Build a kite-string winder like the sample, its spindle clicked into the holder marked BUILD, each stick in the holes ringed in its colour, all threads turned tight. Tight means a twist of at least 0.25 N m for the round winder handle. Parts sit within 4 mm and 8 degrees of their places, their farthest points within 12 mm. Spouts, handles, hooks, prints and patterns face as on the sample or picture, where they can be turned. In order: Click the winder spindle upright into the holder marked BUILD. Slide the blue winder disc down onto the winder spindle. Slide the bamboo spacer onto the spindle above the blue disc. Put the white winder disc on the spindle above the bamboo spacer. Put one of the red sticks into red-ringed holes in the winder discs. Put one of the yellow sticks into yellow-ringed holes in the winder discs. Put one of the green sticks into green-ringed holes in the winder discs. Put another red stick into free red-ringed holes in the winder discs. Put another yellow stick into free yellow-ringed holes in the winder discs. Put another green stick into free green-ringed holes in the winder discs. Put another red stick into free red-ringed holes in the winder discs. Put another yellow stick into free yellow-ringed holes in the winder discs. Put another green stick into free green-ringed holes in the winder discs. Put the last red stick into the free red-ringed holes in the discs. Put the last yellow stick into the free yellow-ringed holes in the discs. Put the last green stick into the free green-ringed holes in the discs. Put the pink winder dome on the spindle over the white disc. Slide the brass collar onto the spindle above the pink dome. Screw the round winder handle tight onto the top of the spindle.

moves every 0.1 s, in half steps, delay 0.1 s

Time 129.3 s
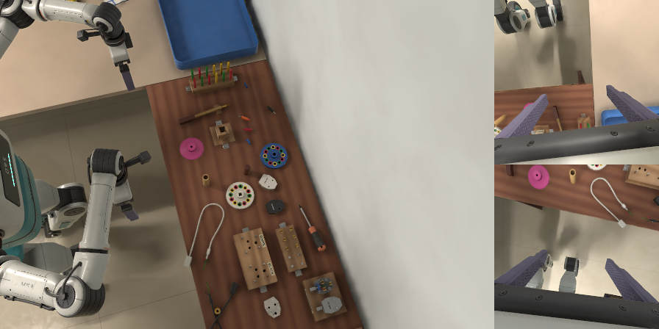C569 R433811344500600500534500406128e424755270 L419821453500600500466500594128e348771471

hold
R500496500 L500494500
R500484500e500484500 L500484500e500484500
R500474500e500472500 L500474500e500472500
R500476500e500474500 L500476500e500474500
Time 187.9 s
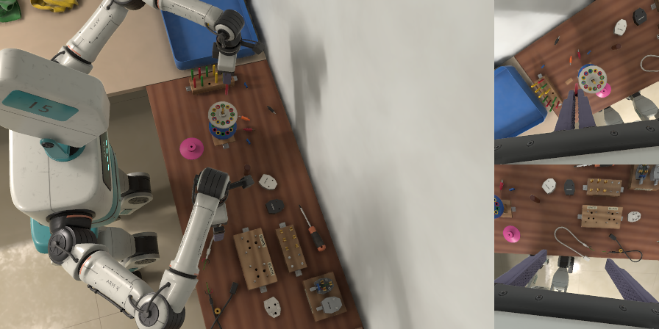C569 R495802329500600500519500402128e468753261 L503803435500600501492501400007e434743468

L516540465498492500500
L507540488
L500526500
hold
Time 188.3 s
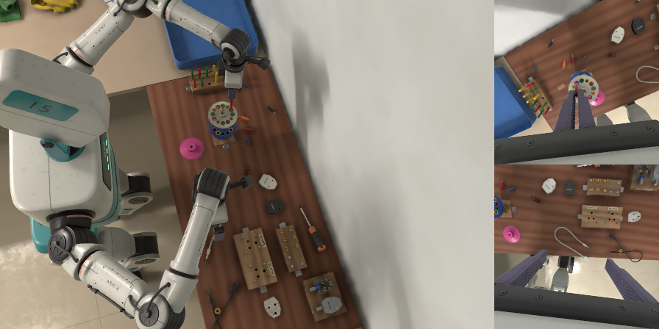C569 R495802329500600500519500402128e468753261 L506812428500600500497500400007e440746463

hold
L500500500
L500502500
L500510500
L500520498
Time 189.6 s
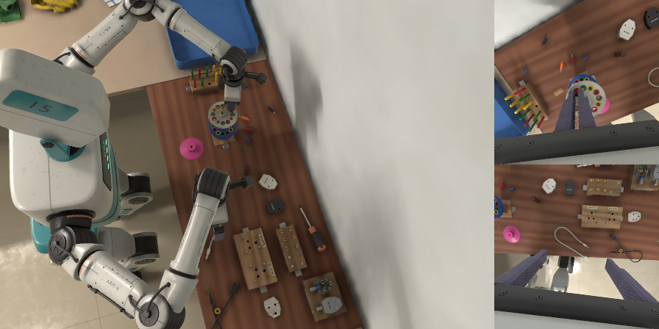C569 R495802329500600500519500402128e468753261 L506832428500600500497500400007e442753466

L500514500
hold
hold
hold
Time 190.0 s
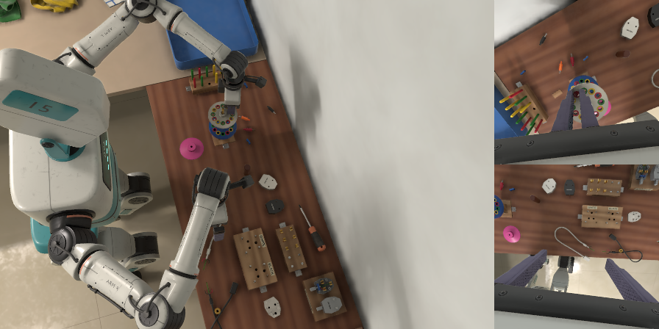C569 R495802329500600500519500402128e468753261 L506835428499600500497500400017e443754466

hold
L504480506
L509464517500504498500
L524470545500510498500
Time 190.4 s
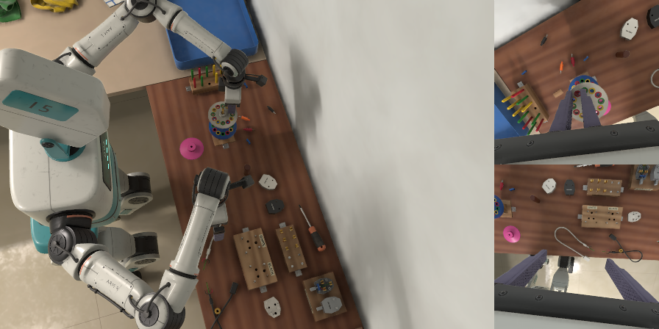C569 R495802329500600500519500402128e468753261 L507831430500600500496500400017e442753466

L538488576500514500500
L541502596500518502500
L536508600500520500500
L511520599500522498500
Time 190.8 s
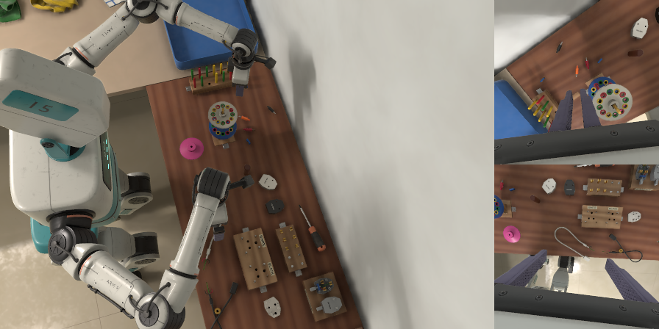C569 R495802329500600500519500402128e468753261 L515830449500600499483499401017e443758468

L481532595502524500500e472516538
L453544582502522500500e451508551
L432550562500520498500e436510563
L423550552500520500500e428516562
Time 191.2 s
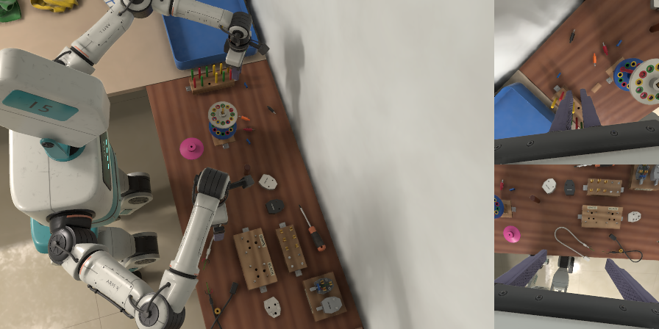C569 R495802329500600500519500402128e468753261 L506839466500600500467500406017e433761479

L425548546500518500500
L442546535500512500500
L461540522500508500500
L479536511
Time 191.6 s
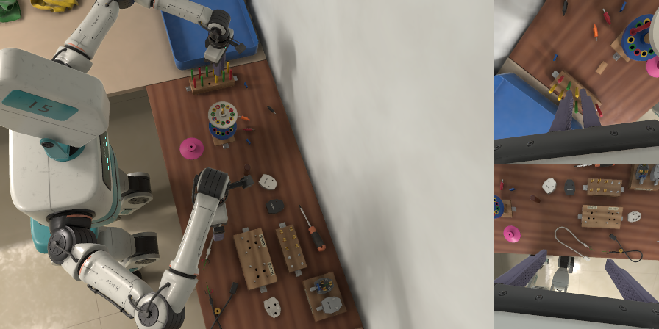C569 R495802329500600500519500402128e468753261 L494849474501600500457500410017e421765488

L494532504
L500520500
hold
hold
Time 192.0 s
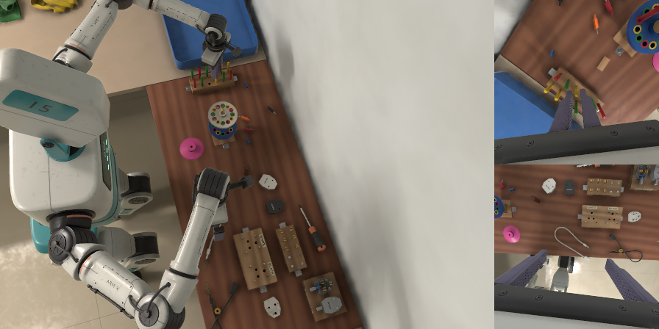C569 R495802329500600500519500402128e468753261 L493854475500600500457500410017e421767488

L500498500500500500483
hold
hold
hold
hold
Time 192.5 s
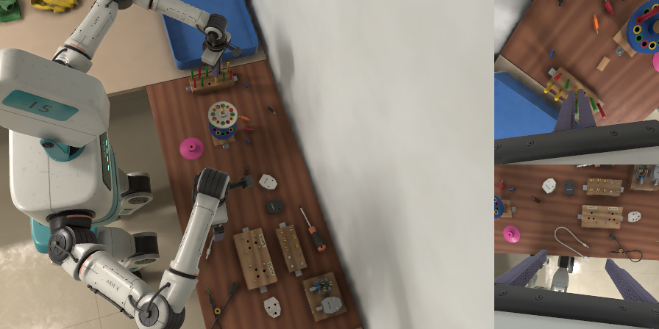C569 R495802329500600500519500402128e468753261 L493853475500600500457500410007e421767488

hold
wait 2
L500478500
L500452500
L500424500
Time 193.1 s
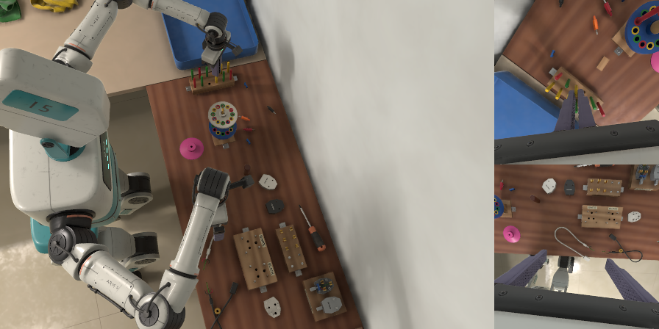C569 R495802329500600500519500402128e468753261 L493850475500600500457500410007e421766488

L500406498
L503398490500494502500e499458488
L505406478500488502500
L510430461502476502500
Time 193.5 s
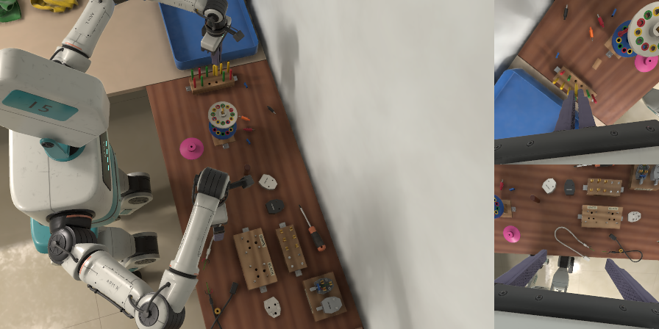C569 R495802329500600500519500402128e468753261 L493828472500600499461500408007e419757486

L513454447502466500500
L515466439500462500500
L516466437498460500500
L516464437498460500500
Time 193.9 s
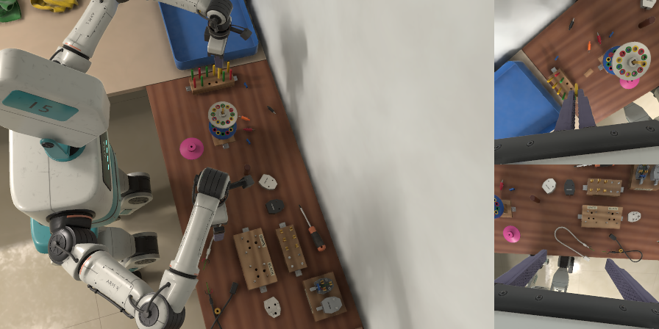C569 R495802329500600500519500402128e468753261 L496819461500600500484500401007e423753482

L516466437500462500500
L516466437500462500500
L516464437500460500500e524468461
L514464437498460500500e522466459
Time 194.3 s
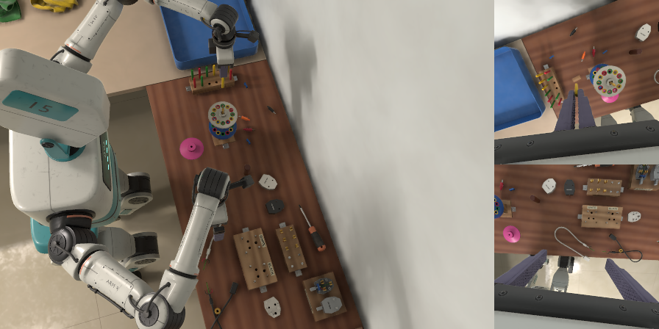C569 R495802329500600500519500402128e468753261 L499812448500600500514500401007e429748476

L514468437500462500500e522472459
L513480441500462500500
L513496447500466500500
L510520466498478500500
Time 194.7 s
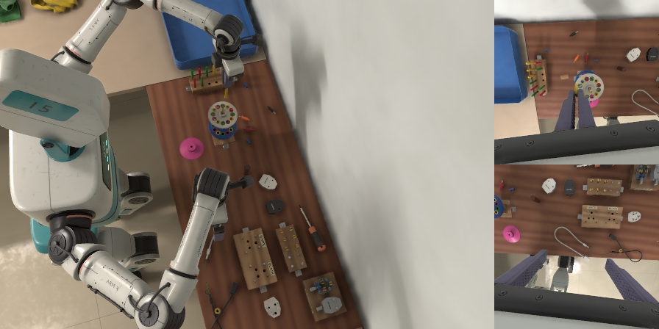C569 R495802329500600500519500402128e468753261 L503806433500600500544500410007e435741465

L505536486
L500528498
hold
L500500500
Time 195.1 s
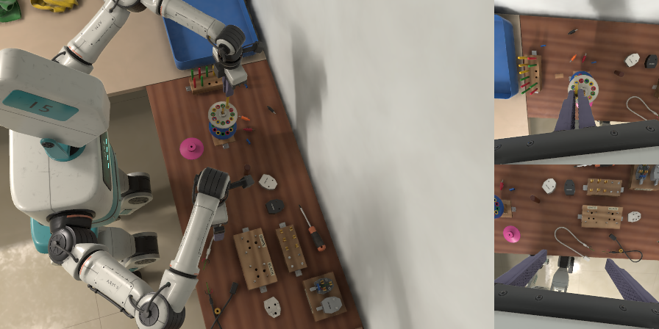C569 R495802329500600500519500402128e468753261 L503811431500600499547499412007e436743465

hold
hold
L500510500500500498500
L502520500
L500530502
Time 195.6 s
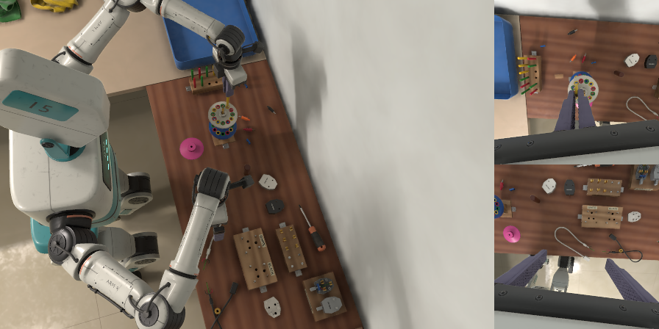C569 R495802329500600500519500402128e468753261 L503813431501600499547499412007e436743466

L500538500
L500554500
L500568500
L498568500
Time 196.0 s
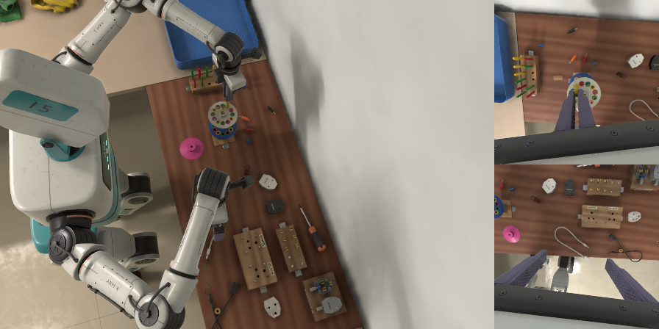C569 R495802329500600500519500402128e468753261 L503823431500600499547499412007e438748468

L500556500
L500540500
L500528500498500500510e502504500
L500512500e500498500
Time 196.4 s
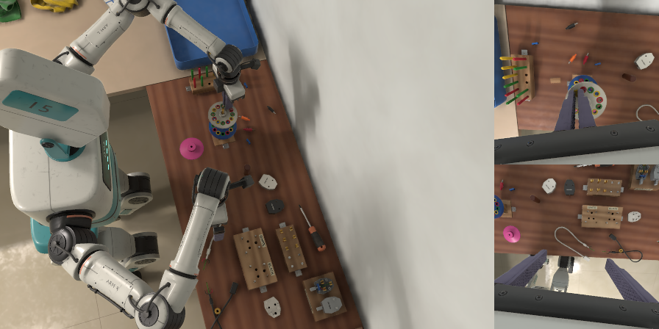C569 R495802329500600500519500402128e468753261 L503834431500600499547499412007e439751468

L500502500
hold
hold
hold
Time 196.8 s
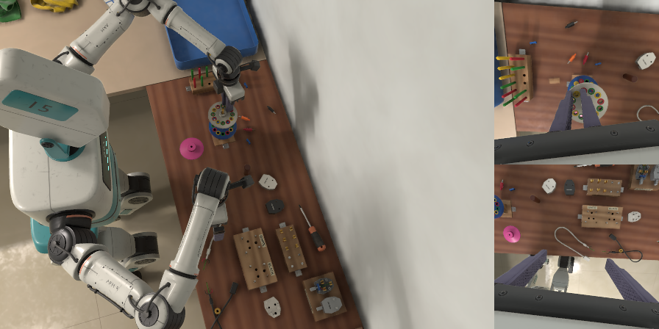C569 R495802329500600500519500402128e468752261 L503835431501600498547498412017e439751468

L502480506502502500500
L505464518502506500500
L511470549502518500500
L516488577502530502500
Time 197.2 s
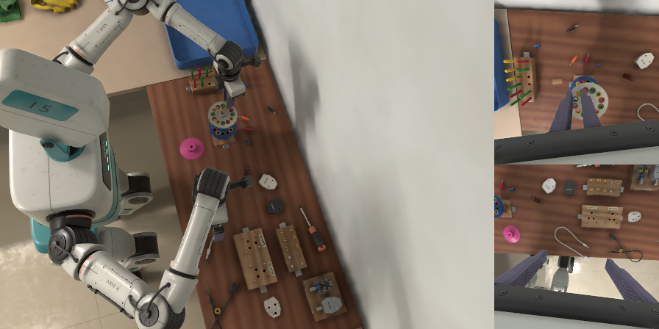C569 R495802329500600500519500402128e468752261 L504830436501600500541499409017e438750469

L519500589500536502500
L515504589500538500500
L502510580500538500500
L488516569500538498500
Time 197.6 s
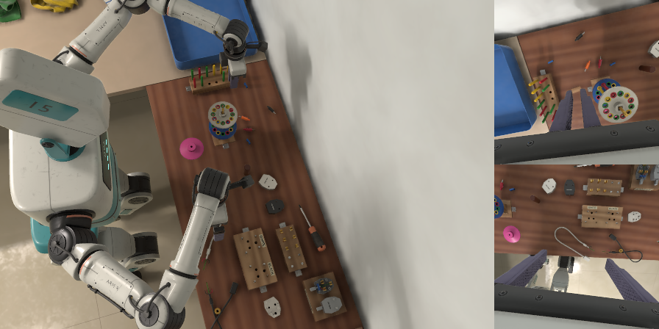C569 R495802329500600500519500402128e468752261 L507830453500600499518499402017e436754473

L471526556502538498500
L455532548502538500500
L440538537500538500500
L428542528500538500500e438514543
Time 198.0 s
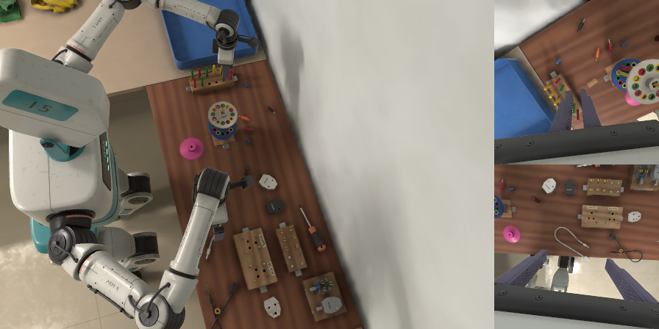C569 R495802329500600500519500402128e468752261 L498837466500600500486500401017e425759484

L423544524500538500500
L425546520500536500500
L439544515500528502500e448538531
L457540510500518502500
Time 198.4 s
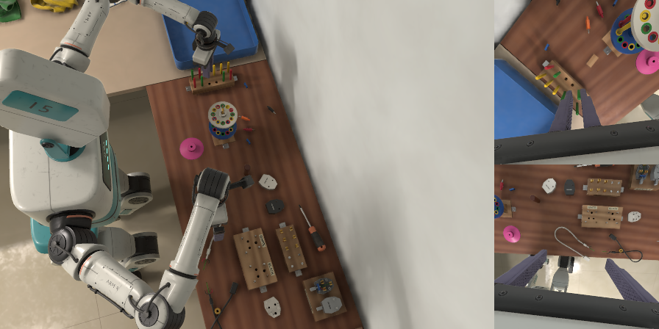C569 R495802329500600500519500402128e468753261 L482847470501600500461500408017e411765492

L478536507500510502500
L494532504
L500520500
hold
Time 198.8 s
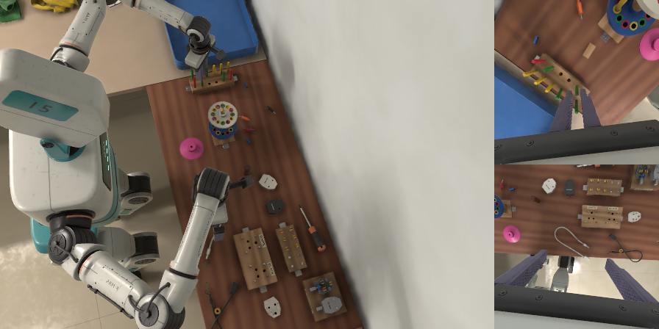C569 R495802329500600500519500402128e468753261 L479854471500600500457500410017e410768493

hold
L500500500500500500483
hold
hold
hold
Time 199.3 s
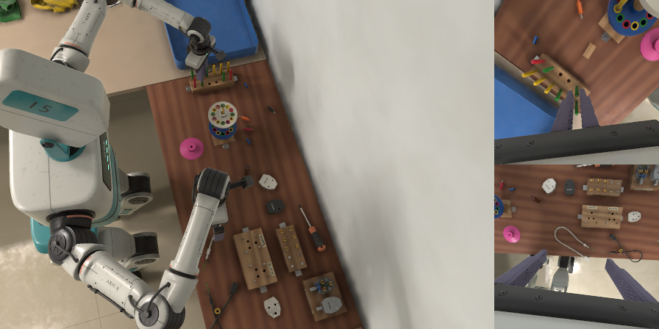C569 R495802329500600500519500402128e468753261 L480854471500600500457500410008e410768493

hold
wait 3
L500478500
L500454500
L500426500
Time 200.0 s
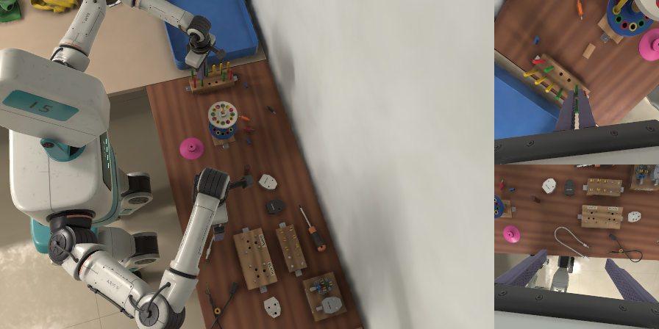C569 R495802329500600500519500402128e468753261 L480849471500600500457500410007e409767493

L500406498
L505396490500504500500
L511400477500510500500e515460485
L525420449500520502500e538454474
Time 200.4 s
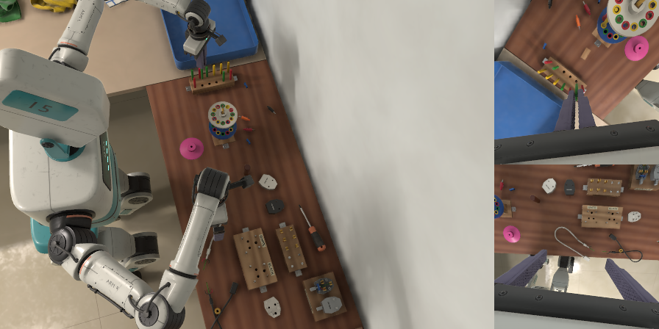C569 R495802329500600500519500402128e468753261 L481827469501600499454500411007e409761492

L538438424502528502500
L545446414502532500500
L545446412500534498500
L543446412498534500500
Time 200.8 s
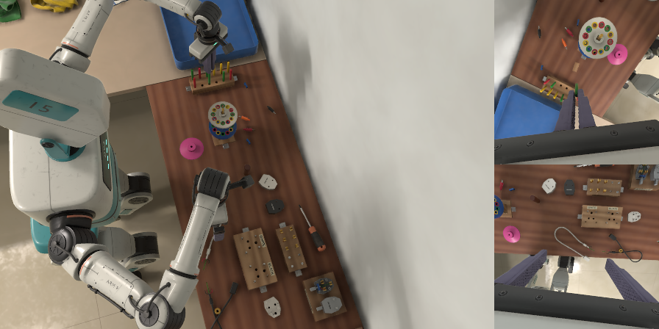C569 R495802329500600500519500402128e468752261 L490814451500600501434500425007e422752483

L543450414498532500500
L540468422498530500500e551476447
L534488434500526500500
L522512459500516498500
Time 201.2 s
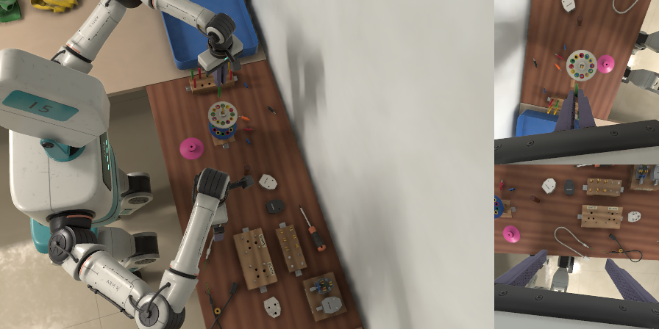C569 R495802329500600500519500402128e468753261 L497807436499600500420499440007e431748474

L509532484
L500526500
hold
L500500500500500500500
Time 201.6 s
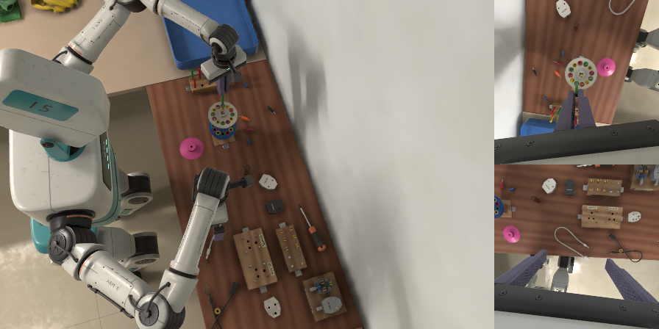C569 R495802329500600500519500402128e468753261 L499812432500600500418500443007e435749471

hold
L500502502
L500510502
L502520500
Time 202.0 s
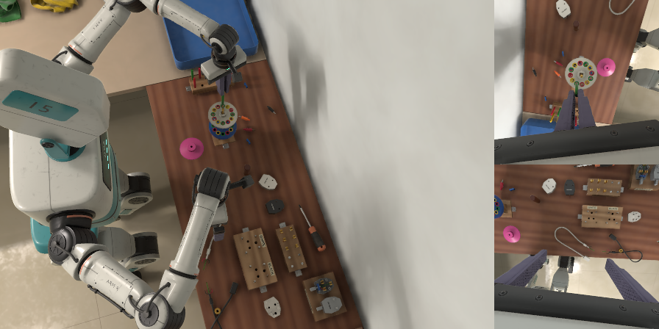C569 R495802329500600500519500402128e468753261 L499812432500600500418500443007e435749471

L502530500
L500538500
L498554500
L500566500
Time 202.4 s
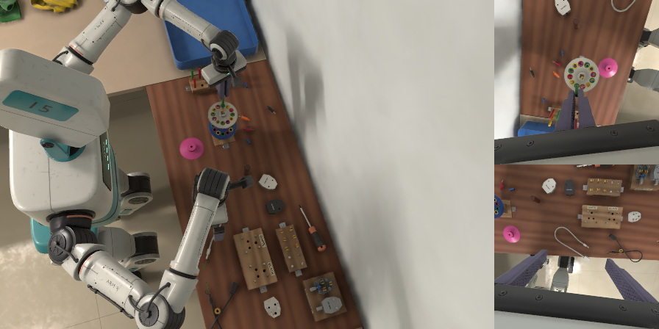C569 R495802329500600500519500402128e468753261 L499821432500600500418500443007e436753472

L500566498
L500556500e506516502
L500542500
L500528500500500500510
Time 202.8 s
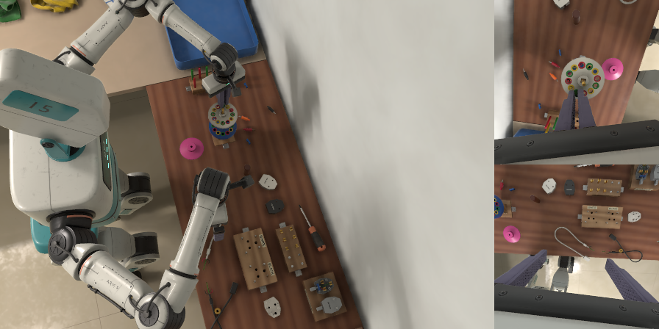C569 R495802329500600500519500402128e468753261 L499832432500600500418500443007e437756473

L500512500
hold
hold
L500500500
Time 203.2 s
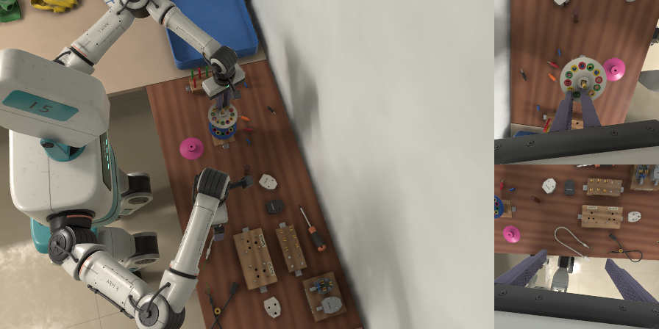C569 R495802329500600500519500402128e468753261 L499835432500600500418500443017e437758473

hold
hold
hold
L496482504500498500500
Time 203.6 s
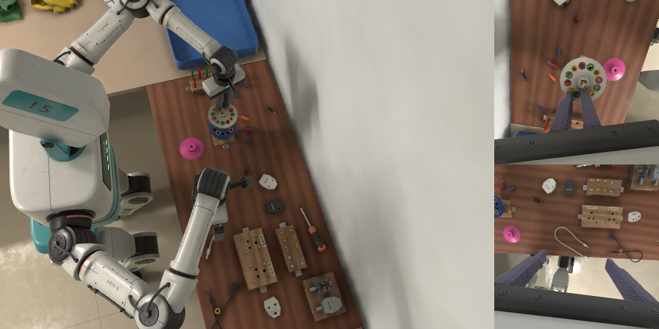C569 R495802329500600500519500402128e468753261 L499835432500600500418500443017e437758473

L489466513500496500500
L472470540500486500500
L452488567500476500500
L441506583500470500500
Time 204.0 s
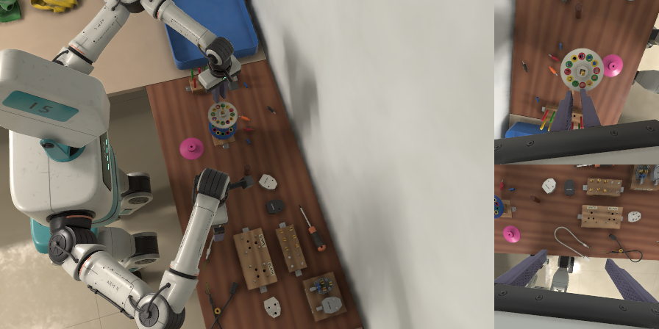C569 R495802329500600500519500402128e468753261 L495830438500600500422500437017e433756476

L439522585500468500500
L443538581500468500500e427522546
L446552575500468502500
L450558569500468502500
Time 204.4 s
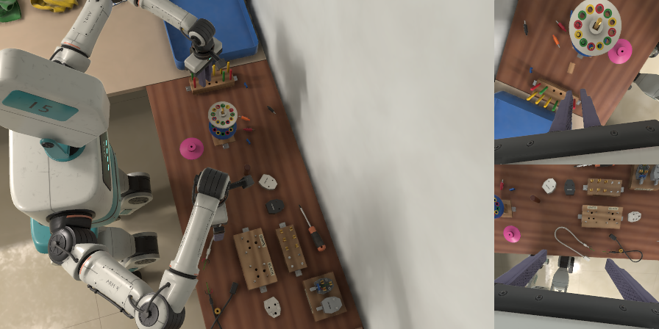C569 R495802329500600500519500402128e468753261 L482836456501600500439500421017e417760488

L455560562500472502500
L467552546502480500500
L478546529502486500500
L489538513
